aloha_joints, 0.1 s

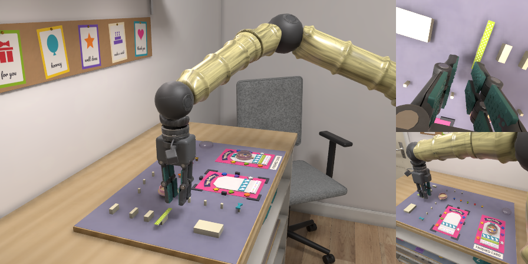R joints 114 0 67 81 119 74 -17, 723 241 75, -1 0 -100, 100 -2 -1, 23. Torso joints 540. Camera 395 978 498, 33 -89 -31, -94 -35 -1
[1.990, 0.006, 1.177, 1.421, 2.072, 1.290, -0.295, 0.20, 0.540]

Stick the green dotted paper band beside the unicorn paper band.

[1.964, -0.058, 1.183, 1.322, 2.071, 1.303, -0.318, 0.20, 0.540]
